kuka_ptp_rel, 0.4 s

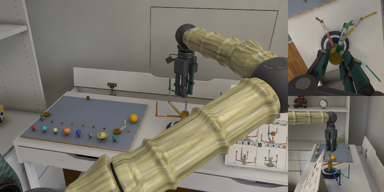R joints 132 58 50 90 -70 -87 -25, 765 -481 202, 1 -2 -100, 76 -65 2, 30. Torso joints 476. Camera -195 -419 669, 88 10 -46, 11 -99 0

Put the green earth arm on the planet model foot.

PTP_REL {A1 0.82, A2 1.81, A3 -1.38, A4 2.86, A5 -3.50, A6 2.24, A7 1.14}
GRIP(0.0)
